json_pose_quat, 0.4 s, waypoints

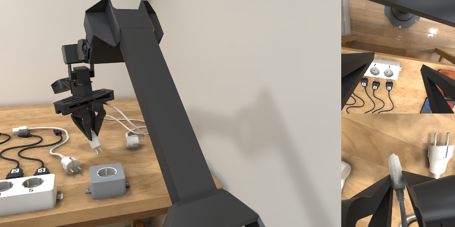R 592 -333 70, -2 -7 -100, -65 76 -4, 13. L 285 -3 220, -3 0 -100, -1 100 0, 66. Camera -122 -383 369, 92 -20 -33, -20 -98 2
{"right": {"position": [0.592, -0.333, 0.070], "rotation": [0.023, 0.349, -0.937, 0.029], "gripper": 0.013}, "left": {"position": [0.285, -0.003, 0.220], "rotation": [0.016, 0.003, -1.000, -0.002], "gripper": 0.066}}

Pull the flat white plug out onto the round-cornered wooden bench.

{"right": {"position": [0.597, -0.329, 0.051], "rotation": [0.019, 0.343, -0.939, 0.023], "gripper": 0.011}}
